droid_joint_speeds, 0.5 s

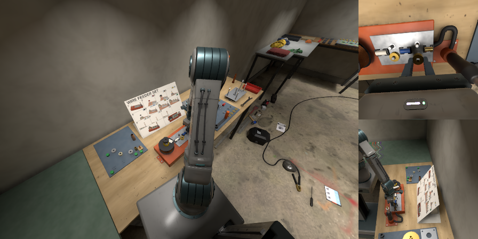R joints 40 29 5 124 -4 27 -43, 391 -239 101, 0 0 -100, 19 -98 0, 27. Torso joints 594. Base. Camera -9 107 765, 57 -36 -73, -54 -84 0

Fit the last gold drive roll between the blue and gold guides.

[-0.01, 0.06, -0.01, 0.00, -0.01, -0.06, 0.01, 0.87, 0.000, 0.000, 0.000, 0.000]
